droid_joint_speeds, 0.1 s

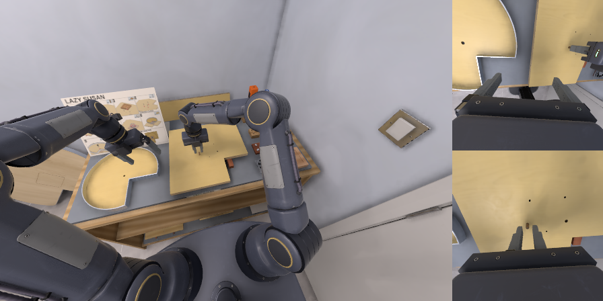R joints -18 54 14 75 -32 66 43, 529 4 98, 0 0 -100, 0 -100 0, 20. L joints -19 21 -25 93 4 67 -6, 465 213 203, 0 -26 -97, 0 -97 26, 110. Torso joints 502. Base. Head -14 52. Camera 46 -17 689, 60 -15 -79, -24 -97 0

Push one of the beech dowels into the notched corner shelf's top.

[0.00, 0.00, 0.00, 0.00, 0.00, 0.00, 0.00, 1.00, 0.00, 0.00, 0.00, 0.00, 0.00, 0.00, 0.00, 0.00, 0.000, 0.000, 0.000, 0.00, 0.00, 0.00]
